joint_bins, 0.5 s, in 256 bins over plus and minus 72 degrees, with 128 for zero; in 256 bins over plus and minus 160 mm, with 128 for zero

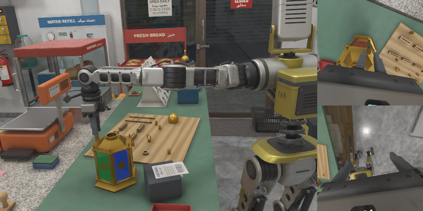R joints 154 37 -126 90 -43 101 -139, 388 -217 416, 0 0 -100, 0 -100 0, 110. L joints 67 118 -77 48 -77 92 8, 29 769 191, 0 0 -100, 97 -24 0, 22. Torso joints 463. Base. Camera -899 686 603, 93 -16 -34, -18 -98 -5

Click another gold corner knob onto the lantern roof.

128 128 128 128 128 128 128 255 131 134 127 173 127 121 155 69 128 128 128 128
